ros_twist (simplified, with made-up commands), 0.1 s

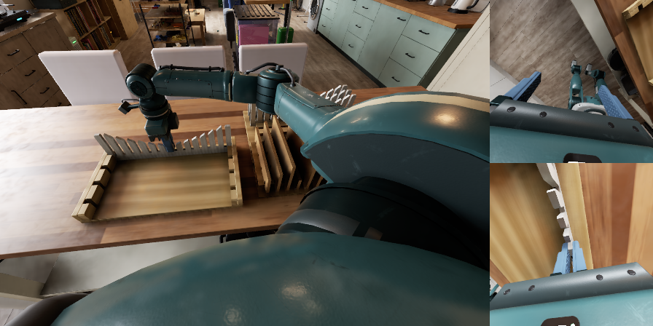R 552 -205 52, 1 0 -100, 78 -63 1, 7. L 318 243 295, 0 0 -100, 0 -100 0, 110. Base. Head -46 49. Camera 84 -56 469, 46 -47 -75, -72 -70 0

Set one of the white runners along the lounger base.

right_twist: {linear: {x: 0.000, y: 0.000, z: 0.000}, angular: {x: 0.00, y: 0.00, z: 0.00}}
right_gripper: {position: 0.022}
left_twist: {linear: {x: 0.000, y: 0.000, z: 0.000}, angular: {x: 0.00, y: 0.00, z: 0.00}}
left_gripper: {position: 0.110}
cmd_vel: {linear: {x: 0.000, y: 0.000}, angular: {z: 0.00}}
head: {pan: 0.00, tilt: 0.00}
